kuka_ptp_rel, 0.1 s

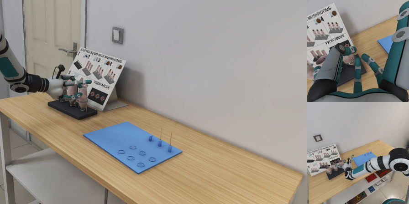R joints -20 42 93 -106 54 -62, 808 71 974, 81 -53 -26, -37 -11 -92, 22, tips 0 -19 146, 113 -37 129, 11 15 146, -11 15 147, -113 -36 129. Torso joints 595. Base. Camera -207 -564 1372, 91 25 -34, 30 -95 11

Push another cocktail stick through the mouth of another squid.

PTP_REL {A1 1.77, A2 -1.43, A3 0.42, A4 4.39, A5 -1.46, A6 -3.20}
GRIP(21.6)
